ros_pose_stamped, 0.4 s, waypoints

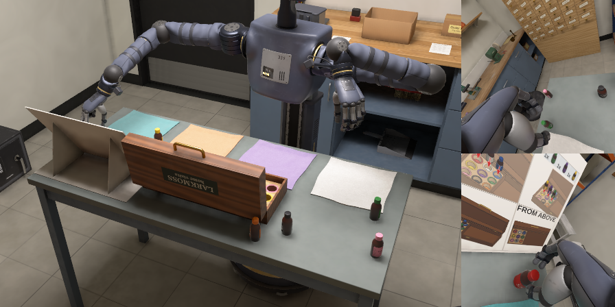R 540 -573 887, 0 0 -100, 91 -42 0, 37, tips 15 21 125, 24 74 126, 6 73 126, -10 40 66, -22 39 60. L 360 378 1122, 0 0 -100, -65 -76 0, 36, tips 15 -22 125, 21 -73 125, 4 -73 125, -13 -73 122, -28 -74 110. Base. Camera 1613 859 1885, -67 -49 -56, -58 82 -1
right_pose: {position: {x: 0.5395, y: -0.5727, z: 0.8872}, orientation: {x: 0.843, y: 0.538, z: 0.000, w: 0.001}}
right_gripper: {position: 0.0375}
right_thumb: {thumb_x: 0.0151, thumb_y: 0.0209, thumb_z: 0.1247}
right_index: {index_x: 0.0239, index_y: 0.0735, index_z: 0.1259}
right_middle: {middle_x: 0.0061, middle_y: 0.0732, middle_z: 0.1259}
right_ring: {ring_x: -0.0100, ring_y: 0.0402, ring_z: 0.0660}
right_little: {little_x: -0.0216, little_y: 0.0393, little_z: 0.0596}
left_pose: {position: {x: 0.3605, y: 0.3776, z: 1.1224}, orientation: {x: 0.939, y: -0.345, z: 0.000, w: 0.000}}
left_gripper: {position: 0.0361}
left_thumb: {thumb_x: 0.0151, thumb_y: -0.0215, thumb_z: 0.1247}
left_index: {index_x: 0.0212, index_y: -0.0725, index_z: 0.1254}
left_middle: {middle_x: 0.0044, middle_y: -0.0727, middle_z: 0.1255}
left_ring: {ring_x: -0.0128, ring_y: -0.0726, ring_z: 0.1217}
left_little: {little_x: -0.0279, little_y: -0.0744, little_z: 0.1096}
base: {forward: 0.0000, left: 0.0000, turn_left: 0.000}

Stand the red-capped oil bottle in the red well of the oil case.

right_pose: {position: {x: 0.5399, y: -0.5730, z: 0.8818}, orientation: {x: 0.843, y: 0.538, z: 0.001, w: 0.002}}
right_gripper: {position: 0.0372}
right_thumb: {thumb_x: 0.0152, thumb_y: 0.0207, thumb_z: 0.1247}
right_index: {index_x: 0.0239, index_y: 0.0736, index_z: 0.1259}
right_middle: {middle_x: 0.0061, middle_y: 0.0733, middle_z: 0.1258}
right_ring: {ring_x: -0.0100, ring_y: 0.0402, ring_z: 0.0659}
right_little: {little_x: -0.0208, little_y: 0.0391, little_z: 0.0593}
left_pose: {position: {x: 0.3601, y: 0.3781, z: 1.1220}, orientation: {x: 0.939, y: -0.345, z: 0.000, w: 0.000}}
left_gripper: {position: 0.0363}
left_thumb: {thumb_x: 0.0149, thumb_y: -0.0208, thumb_z: 0.1247}
left_middle: {middle_x: 0.0044, middle_y: -0.0728, middle_z: 0.1255}
left_ring: {ring_x: -0.0128, ring_y: -0.0732, ring_z: 0.1216}
left_little: {little_x: -0.0278, little_y: -0.0746, little_z: 0.1096}
